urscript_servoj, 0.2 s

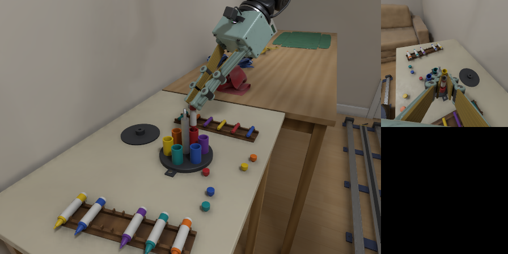R joints 27 44 117 74 47 -152, 754 -101 147, 35 61 -71, 87 -50 -1, 16. Torso joints 147. Camera 497 432 407, 40 -77 -50, -89 -45 -2
servoj([0.4710, 0.7605, 2.0393, 1.2845, 0.8250, -2.6602])
rq_move(232)
set_torso([0.147])

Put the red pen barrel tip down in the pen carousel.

servoj([0.4716, 0.7831, 2.0445, 1.3181, 0.8169, -2.7077])
rq_move(244)
